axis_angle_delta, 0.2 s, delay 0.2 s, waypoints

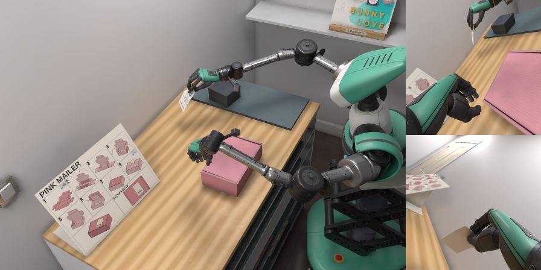R 811 -146 1059, 75 19 -63, 53 40 75, 0, tips 16 41 124, 22 52 126, 5 52 124, -12 47 121, -28 50 110. L 679 240 1026, 2 -2 -100, -66 75 -3, 14, tips 15 -29 124, 21 -58 125, 4 -57 125, -13 -57 122, -27 -63 109. Base. Camera 392 1278 2173, 19 -70 -69, -98 -19 -8

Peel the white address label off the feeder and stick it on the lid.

right position: -0.3 5.2 -0.2; rotation: -0.19 -0.33 -0.93 5.1; thumb: 0.1 1.0 -0.3; index: -0.2 -0.7 -0.3; middle: 0.0 -0.4 -0.2; ring: 0.0 0.0 -0.1; little: 0.0 0.0 0.0
left position: 0.1 0.0 0.0; rotation: 0.51 -0.24 0.83 0.1; gripper: 0.8; thumb: 0.0 -0.5 0.0; index: 0.0 0.2 0.0; middle: 0.0 0.1 0.0; ring: 0.0 -0.1 0.0; little: 0.0 0.3 0.0
base: 0.0 0.0 0.0
